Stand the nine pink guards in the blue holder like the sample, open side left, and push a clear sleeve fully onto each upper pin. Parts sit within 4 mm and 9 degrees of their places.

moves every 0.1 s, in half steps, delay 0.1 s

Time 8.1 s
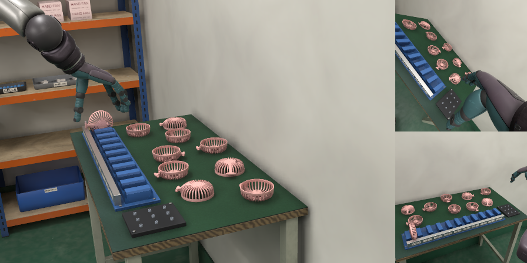C519 R437582540500600500578500563096t515488623i521606624m504606625r487607622l472604602e351477539

hold
R498500500 B503501500
B511505500
B521511500
B532517500
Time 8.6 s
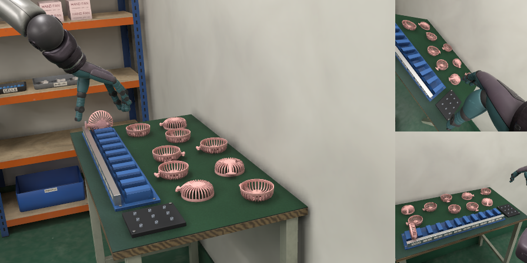C519 R438582542500600500578500563096t515488623i521606624m504606625r487607622l472604602e351477540

R501500506 B541521500
B549524500
B554527500
B557529500
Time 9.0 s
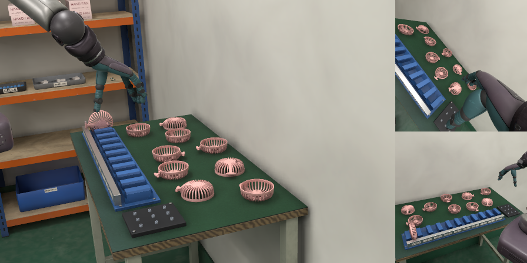C519 R446582561500600500578500563096t515488623i521606624m504606625r487607622l472604602e359477558

B558529500
B558529500
B555528500
B550525500
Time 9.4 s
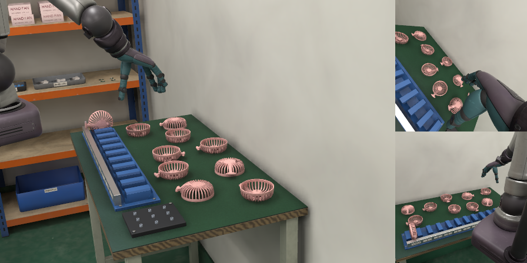C519 R458582587500600500578500563096t515488623i521606624m504606625r487607622l472604602e370477583

B544522500
B536518500
B526513500
B515508501
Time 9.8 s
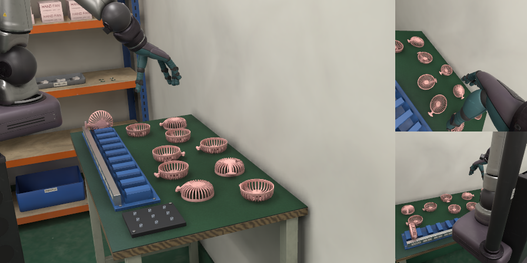C519 R466582605500600500578500563096t515488623i521606624m504606625r487607622l472604602e379477603

hold
hold
hold
hold
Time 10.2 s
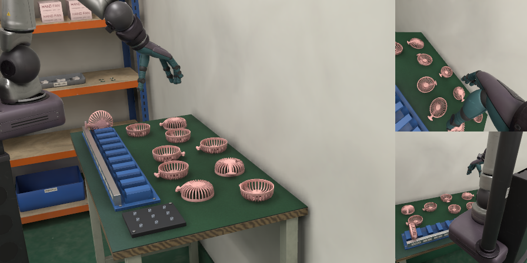C519 R467582607500600500577500563096t515488623i521606624m504606625r487607622l472604602e380477607

hold
hold
hold
R516504484506510505500
R538510468511524507500
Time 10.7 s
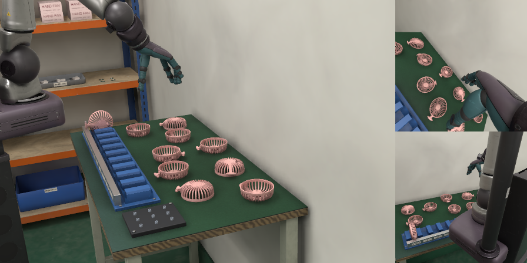C519 R467582608500600500577500563096t515488623i521606624m504606625r487607622l472604602e381477607

R566528443521542512500
R586546425528554517500
R598564412534562518500
R600574408537566514500
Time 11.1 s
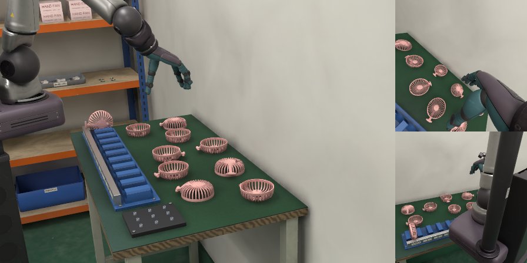C519 R475585601495599510588500548096t515488623i521606624m504606625r487607622l472604602e391480603

R600578406537566510500
R598580408538566506500
R596584409538566502500
R594586411538566500500
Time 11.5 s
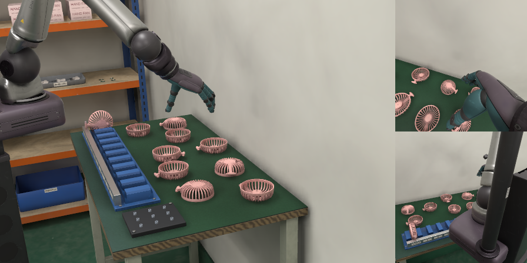C519 R492597587494594532599501514096t515488623i521606624m504606625r487607622l472604602e410490592

R591588413537566496500
R590588413537566494500
R587590417535564490500
R587592417534564485500
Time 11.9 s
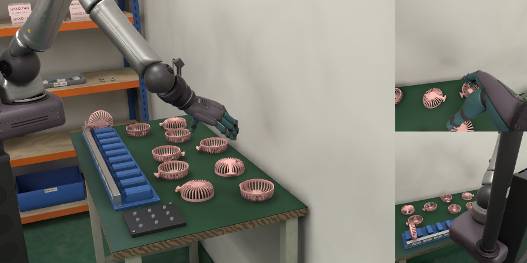C519 R508611574510585551598502478096t515488623i521606624m504606625r487607622l472604602e423504580

R585596420532562483500
R578598426530560483500
R563590440524550484500
R545576456515536488500
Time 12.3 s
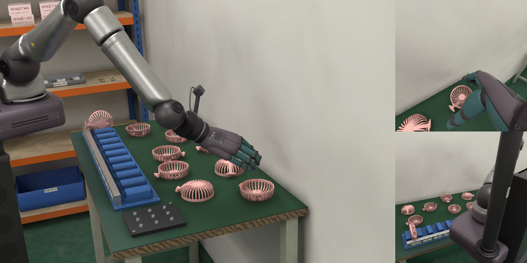C519 R523626562534573559585502448096t515488623i521606624m504606625r487607622l472604602e430522567

R525550476507522493500
hold
hold
R500500500500502498500
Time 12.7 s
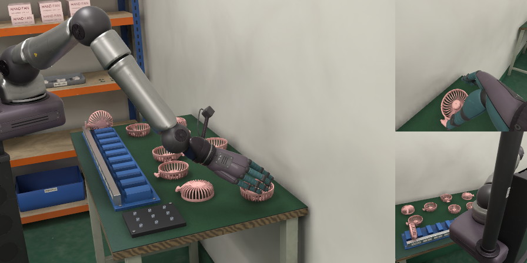C519 R530636556547567557576502435096t515488623i521606624m504606625r487607622l472604602e433534563

R498498500
hold
hold
hold
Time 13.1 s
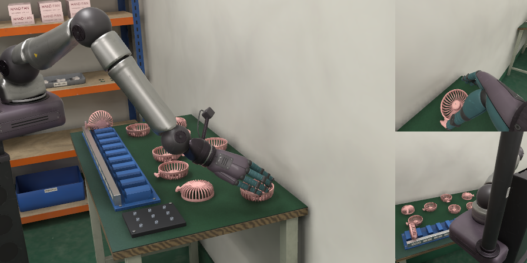C519 R530636556548567557575502434096t515488623i521606624m504606625r487607622l472604602e433534563

hold
hold
hold
hold
R498496502
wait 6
R503514508
R510532515
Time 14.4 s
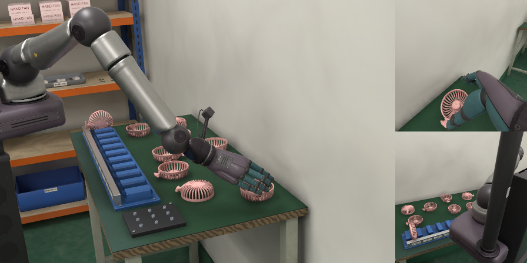C519 R530636556548567557575502434096t515488623i521606624m504606625r487607622l472604602e433534563

R516548520
R516554520
R514548518
R508538515
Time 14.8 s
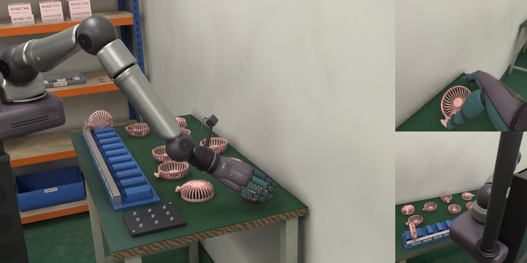C519 R532644559548567557575502434096t515488623i521606624m504606625r487607622l472604602e436539564

R503524508
hold
hold
hold
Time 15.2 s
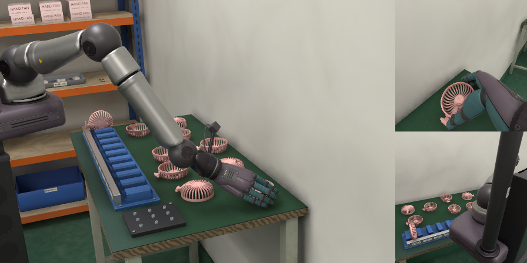C519 R533648560548567557575502434096t515488623i521606624m504606625r487607622l472604602e438544565

hold
Rt500511501i500489501m500489500r500489500l500492504
Rt500504501i500498501m500499500r500494500l500496502
Ri500496501m500497500r500497500l500498501
Rt500500501i500501500m500495500r500496500l501500500
Ri500501500m500495500l500496502
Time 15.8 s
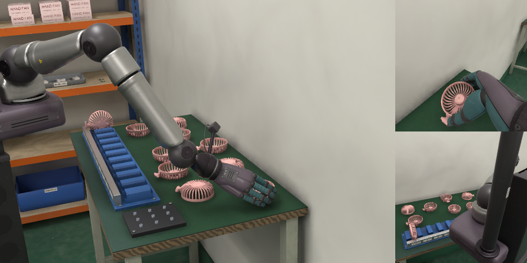C519 R533648560548567557575502434095t515493624i521603625m504603625r488600622l472600605e438544565

Rt500502501m500495500
Rt500504501i500503499m500501500r500499500l500498501
Rt500509502i500499500m500499500r500501500
R500498500t500514503i500496501m500498500
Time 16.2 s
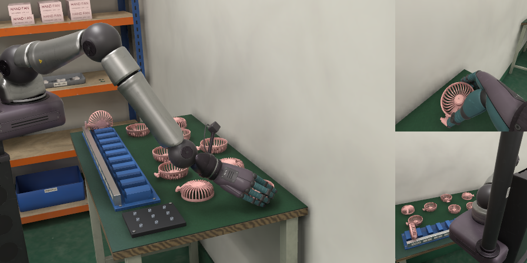C519 R533648560548567557575502434093t515492624i521601626m504597625r488596622l472596606e438544565

Rt500514502i500496501
Rm500497500
Rt499512502
Ri499496501
hold
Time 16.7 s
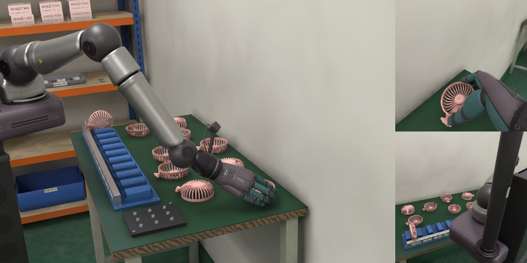C519 R534648560548567557575502434089t515495625i521600626m504598625r488596622l472597606e438544565

hold
R494474501500498502500
R486450503497494506500
R469430507491486513500
R451426511482476522500
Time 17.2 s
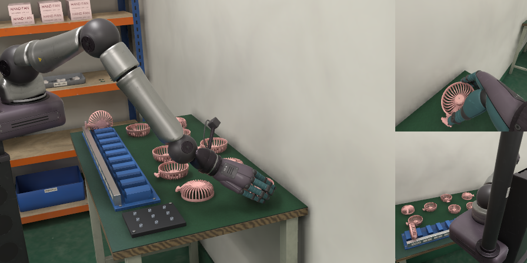C519 R533644560546568557576503436089t514495625i521600626m504598625r488596622l472597606e437541565

R430430515473466531500
R416436519466456537500
R395442523455448542500
R378446528445440545500t501511502m500496500r500499500
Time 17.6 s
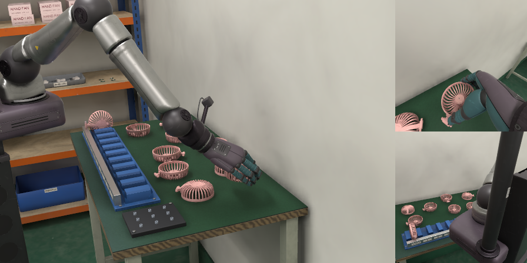C519 R521633563523582552587507450089t514495625i521600626m504598625r488597622l472597606e433525570

R366450530437436544500
R360454534432434539500
R354462535426432533500
R352470535425432526500
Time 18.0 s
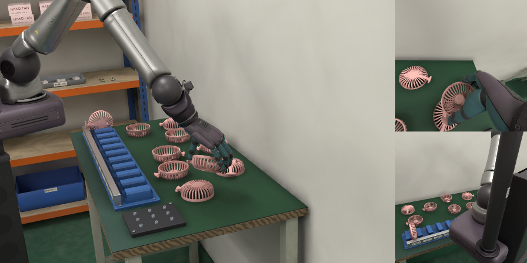C519 R499627567490597523596516478089t515495625i521600626m504598625r488596622l472597606e430508588

R349478537423432520500
R350486535424434514500
R354496533427438506500
R360502528434442501500
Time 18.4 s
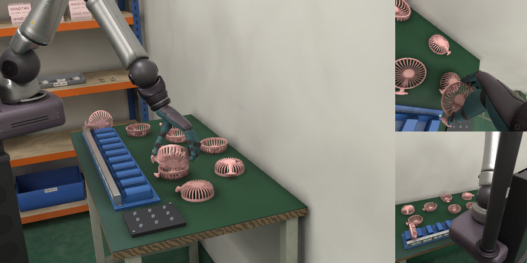C519 R475623570480595475597522506089t515495625i521600626m504598625r488596622l472597606e419495601

R369512523438446496500
R381518520446452492500
R404528516459462492500
R429532511473474493500e529530457
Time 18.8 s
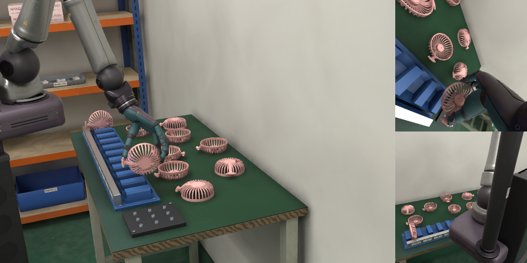C519 R455625572494581441593525526089t515495625i521600626m504598625r488596622l472597606e410490594

R457526506485486494500e528528467
R478514502e516518480
Re507506493
hold
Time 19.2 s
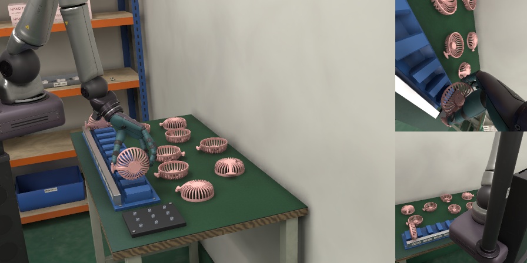C519 R448629573502575434592525531089t515495625i521600626m504598625r488596622l472597606e414494588

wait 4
R500500500
hold
hold
R498500500
hold
Rt500510501
hold
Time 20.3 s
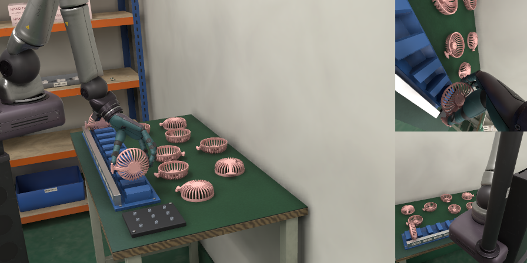C519 R448629573502575434592525531089t515495625i521600626m504598625r488596622l472597606e414494588

hold
hold
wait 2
R498516500498498500500
R498534502496498498500
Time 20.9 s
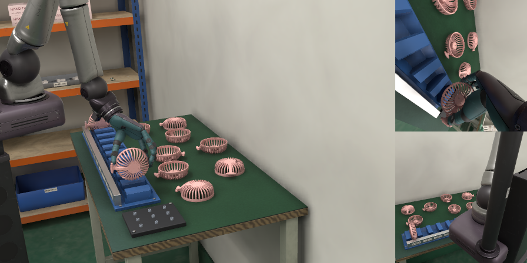C519 R448629573502575433592525531088t515495625i521600626m504597625r488596622l472597606e414494588

R498550502494498497500
R498554502
R498546502
R498534500
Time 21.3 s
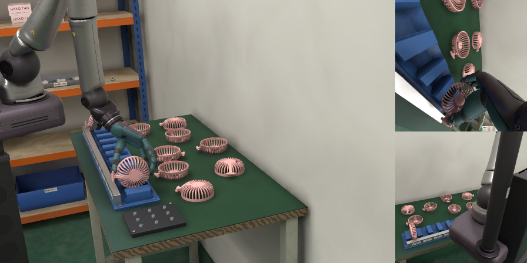C519 R448636573503573432592525531088t515495625i521600626m504597625r488596622l472597606e422501585

hold
R498508500t499510502m501496501
hold
hold
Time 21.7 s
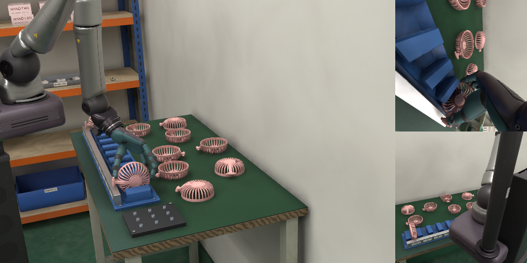C519 R448640573504573432592525531089t515495625i521600626m504597626r488596622l472597606e426506584

Rt500511502i500495501m500495500r500499500l500499501
hold
Rt500506501i500498501m500498500l500499500
Rt500501500i500501500m500501500r500501500l500501499
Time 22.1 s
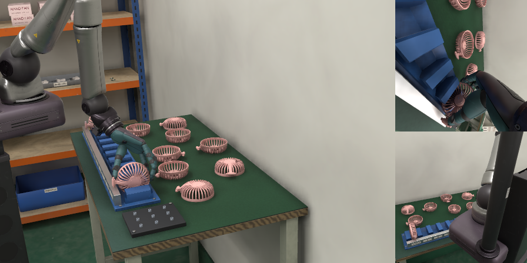C519 R448640573504573432592525531089t514494625i521599626m504597626r488595622l472595607e426506584

Rt500499500i500503499m500503500r500503500l500504498
Rt500497499m500505500r500505500
Rt500497499r500505500
Rm500503500l499504498
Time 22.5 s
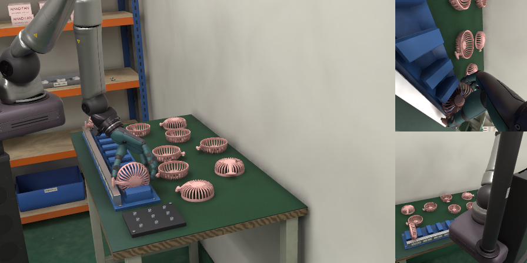C519 R448640573504573432592525531094t514492624i521600626m504601626r488599622l473595607e426506584

Rl499504498
Ri500503499
Rl499504498
Ri500504499l499504498
Rl499504498
Rl499504498
Rt501499500m500503500r500506500l500505498
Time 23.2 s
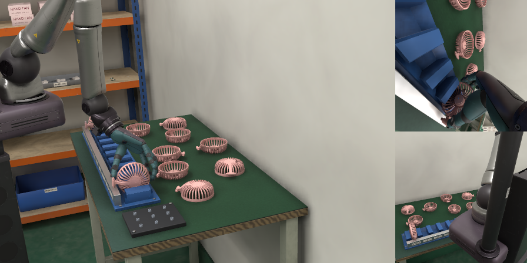C519 R448640573504573432592525531096t514490623i521602625m504602626r488601622l473597606e426506584

Rt501498500i500502500l499506497
Rm500503500
Ri500502499m500502499
Rl500501499
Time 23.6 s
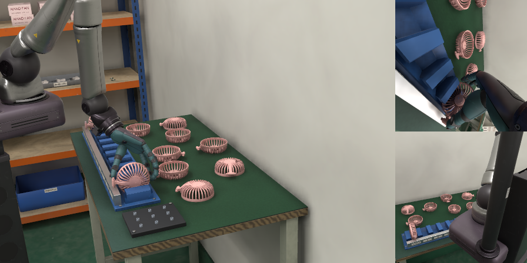C519 R448640573504573432592525531096t515488623i521604625m504605626r487607622l472603603e426506584

hold
hold
hold
R498476500
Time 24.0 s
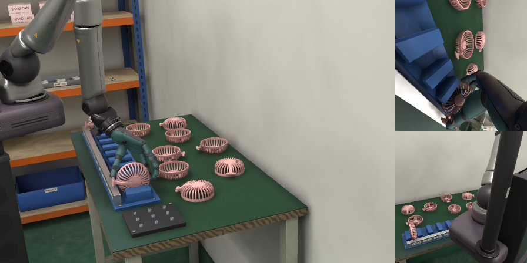C519 R448640573504573432592525531096t515488623i521601626m504606625r487607622l472601604e426506584

R500452502e454448515
R508430505510498503500t500499500
R515422512521498506500
R526432517535496512500
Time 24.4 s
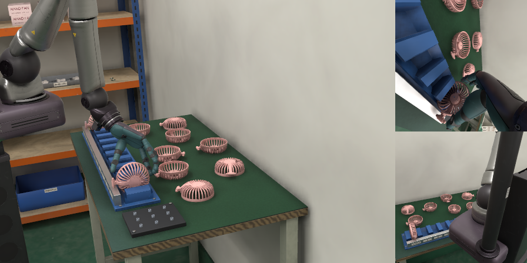C519 R448634573504574432591525532096t515488623i521601626m504606625r487607622l473601604e421500586

R534448524545496515500
R541466526552494520500
R545478527560494524500
R551486529566494527500
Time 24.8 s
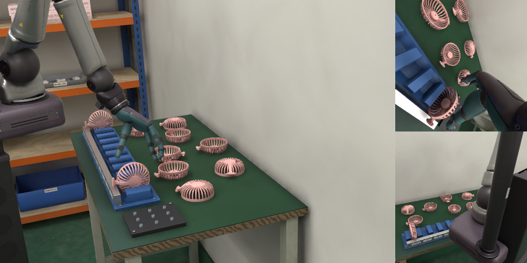C519 R453626577499587450589524539096t515487623i521601626m504606625r488607622l473601604e405489586

R555492530571494530500
R561498534575494530500e506568382
R565504537579494532500e530590384
R568514539583494533500e555614393
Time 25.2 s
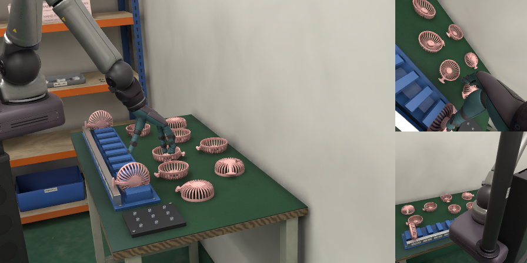C519 R461625584484597484583522551096t515487623i521601626m504606625r488607622l473601604e401494571

R570522541585492535500e573640401
R572536544589492537500
R570546545586492539500
R556554538571494534500
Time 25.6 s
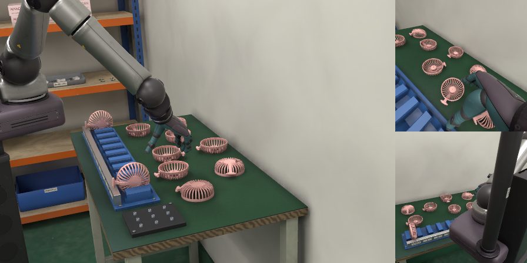C519 R472628592465590527578511562096t515487623i521601626m504606625r488607622l473601604e411514555

R539554528552496525500
R520540518531498515500
hold
R502508504
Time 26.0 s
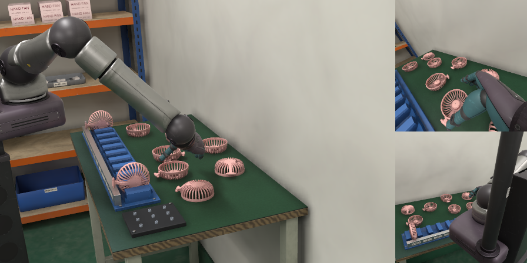C519 R479635598451569553575502567096t515487623i521601626m504606625r488607622l473601604e423539549

hold
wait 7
R498498502
hold
hold
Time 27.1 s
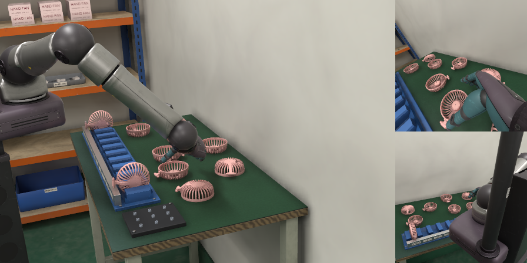C519 R480636599450567554575502567096t515487623i521601626m504606625r488607622l473601604e424542549

R489516509
R482534514
R478550520502500502500
R478554520
R482548518
